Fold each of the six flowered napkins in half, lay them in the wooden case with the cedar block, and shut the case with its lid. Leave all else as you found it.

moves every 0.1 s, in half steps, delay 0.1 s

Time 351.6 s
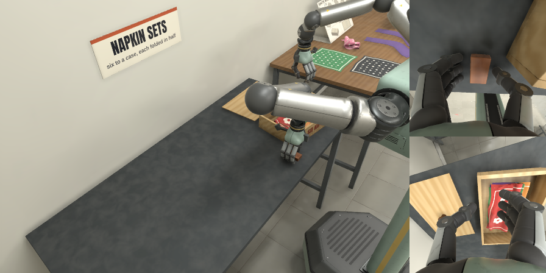C540 R608693587500600500562500421041t500489645i523547646m500547647r477547646e679600566 L580729483500600500569500572055t500538645i523464647m500464647r477464647e534623436

hold
Lt500497500i500504500m500504500r500503500
Lt500495500i500505500m500505500r500505500
Li500505500m500505500
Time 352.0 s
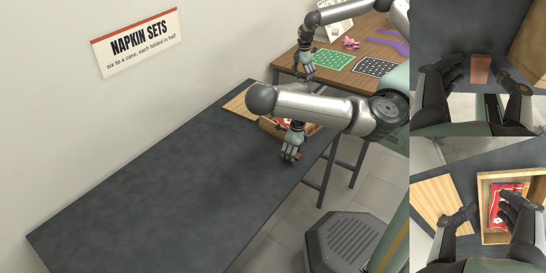C540 R608693587500600500562500421041t500489645i523547646m500547647r477547646e679600566 L580729483500600500569499572053t500537645i523466647m500466647r477465647e534623436

Lt500495500i500505500m500505500r500505500
L503498500t500495500i500505500m500505500r500505500
Lt500495500i500505500m500505500r500505500
Lt500495500i500505500m500505500r500505500
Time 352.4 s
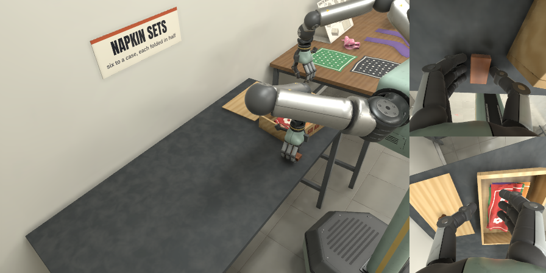C540 R608693587500600500562500421041t500489645i523547646m500547647r477547646e679600566 L580729483500600500569500573042t500531645i523472647m500472647r477471647e534623436

Lt500495500i500505500m500505500r500505500
Lt500495500i500505500m500506500r500505500
Lt500495500i500505500m500505500r500505500
Lt500500499i500501500m500501500r500505500
Lt500495499i500502499m500503499r500502499
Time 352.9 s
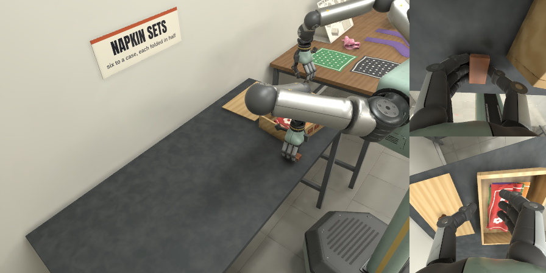C540 R608693587500600500562500421041t500489645i523547646m500547647r477547646e679600566 L580729483500600500569500572032t500527645i523477647m500477647r477476647e534623436

Lt500490497i500505498m500505498r500503498
Lt500485496i500507498m500507498r500505498
hold
Lm500507498r500506499
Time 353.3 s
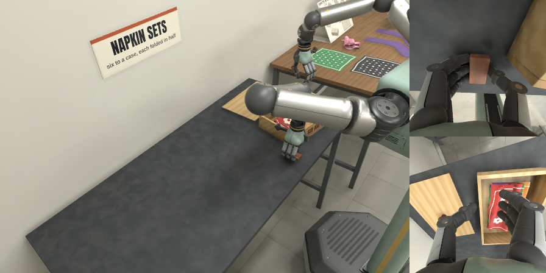C540 R608693587500600500562500421041t500489645i523547646m500547647r477547646e679600566 L580729483500600500569500572030t500526645i523478646m500478647r477477646e534623436

hold
hold
L503488500
L501474498
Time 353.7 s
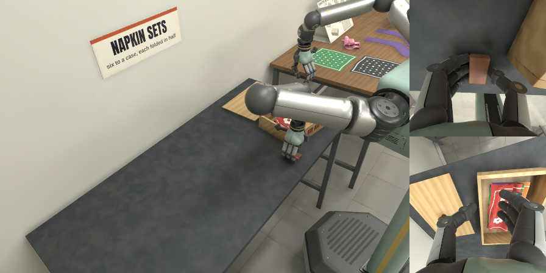C540 R608693587500600500562500421041t500489645i523547646m500547647r477547646e679600566 L580729483500600500569500572030t500526645i523478646m500478647r477477647e534623436

L501462498
L503454500
L504446498
L504440501
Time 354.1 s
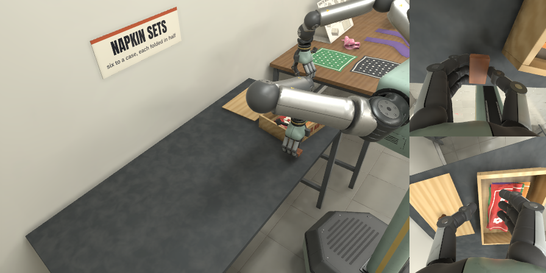C540 R608693587500600500562500421041t500489645i523547646m500547647r477547646e679600566 L580722483500600501569499573030t500526645i523478646m500478647r477477647e535619433

L507440515500502500500
L512440532500504500500e516458519
L518448554500504500500e521456544
L522458569500504500500
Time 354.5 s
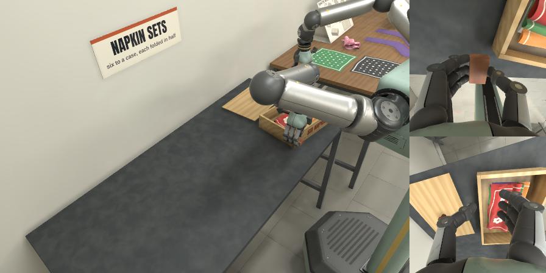C540 R608693587500600500562500421041t500489645i523547646m500547647r477547646e679600566 L581708487500600501570499571030t500526645i523478646m500478647r477477647e537611432

L522474574498504499500
L520490573500504500500
L519498574500504500500
L519500574500504500500
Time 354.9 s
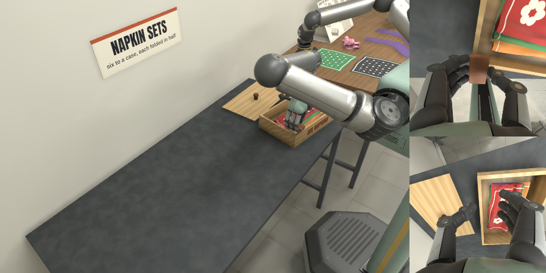C540 R608693587500600500562500421041t500489645i523547646m500547647r477547646e679600566 L585704504500600500572500569030t500526645i523478646m500478647r477477647e542606447

L519502577502504501500
L518502579502506501500
L518504579e536500567
L518504579502504501500
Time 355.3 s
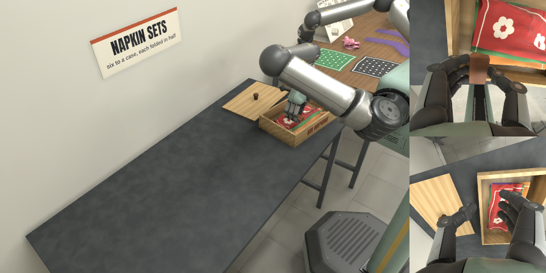C540 R608693587500600500562500421041t500489645i523547646m500547647r477547646e679600566 L589704521500600500575500567030t500526645i523478646m500478647r477477647e548606462

L518504571502504501500
L518508569503506500500
L516514560
L517520553500504500500
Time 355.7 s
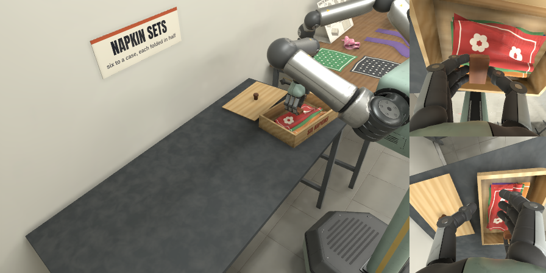C540 R609693587500600500562500421041t500489645i523547646m500547647r477547646e679600566 L593706537500600500577500564030t500526645i523478646m500478647r477477647e557607475

L516538543500504500500
L513552534502504501500
L507552517
L504542505
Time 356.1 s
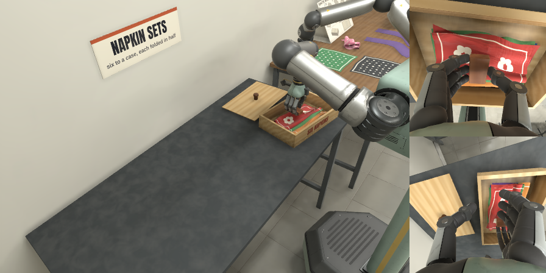C540 R609693587500600500562500421041t500489645i523547646m500547647r477547646e679600566 L595714545500600499578500562030t500526645i523478646m500478647r477477647e563612485

L501532498
L501524496
L500512497
hold
